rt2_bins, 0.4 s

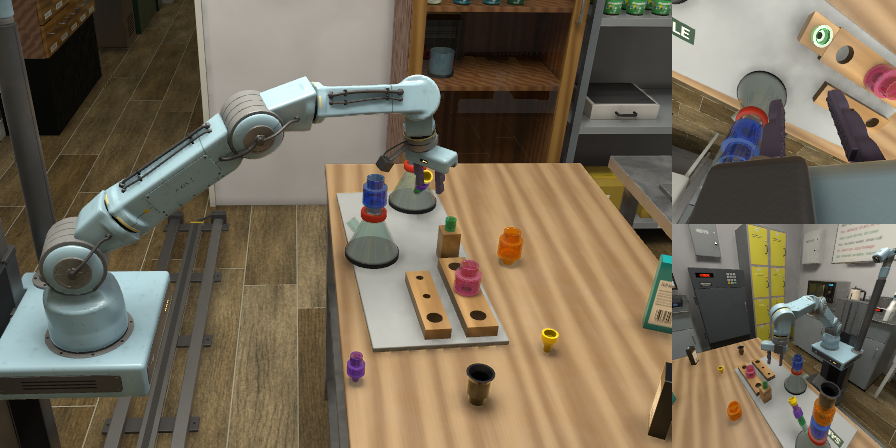R 727 184 198, 14 13 -98, 70 -72 0, 39. Base. Camera 467 -1154 869, 5 86 -50, 100 -5 2

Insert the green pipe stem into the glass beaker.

0 160 124 90 148 110 112 117 128 128 128
